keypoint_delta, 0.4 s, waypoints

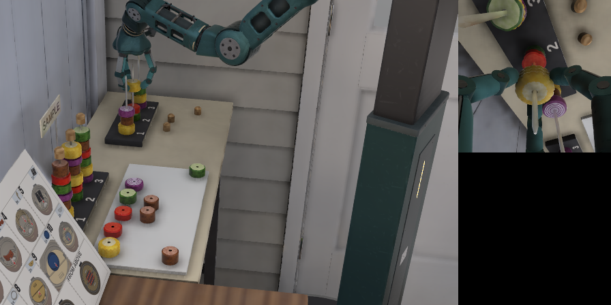R -217 767 1744, 0 100 -1, 50 -1 -87, 38, tips 0 -29 152, 24 14 152, -22 13 152. Base. Camera 894, 3 48 87, 100 -6 0

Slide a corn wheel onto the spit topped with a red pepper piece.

R501533500505499488491499513t500505498i493495497m507496497 B500500500
